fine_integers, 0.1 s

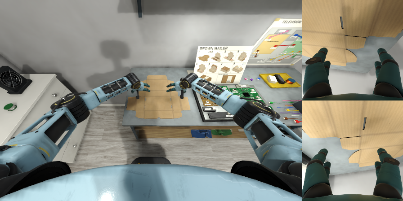R 632 -196 65, 45 11 -88, 0 99 13, 112, tips 19 -66 131, 19 66 131, -19 66 131, -19 -66 131. L 631 80 66, 46 -10 -88, -1 99 -12, 112, tips 19 66 131, 19 -66 131, -19 -66 131, -19 66 131. Base. Head 0 56. Camera 126 -1 668, 55 0 -83, 0 -100 0
63151,-19552,6498,436,26673,1732,11170,1857,-6593,13112,1857,6579,13117,-1857,6580,13117,-1857,-6578,13118,63134,7990,6611,-563,26633,-1545,11170,1857,6602,13109,1857,-6610,13105,-1857,-6610,13105,-1857,6598,13110,0,0,0,-23,9799

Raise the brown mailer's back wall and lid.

63914,-19185,3329,493,26144,1933,11170,1857,-6583,13117,1857,6567,13123,-1857,6567,13123,-1857,-6567,13123,63800,7426,3352,-532,26119,-1735,11170,1857,6610,13104,1857,-6607,13105,-1857,-6607,13105,-1857,6614,13101,-8,-15,-1,-51,9789
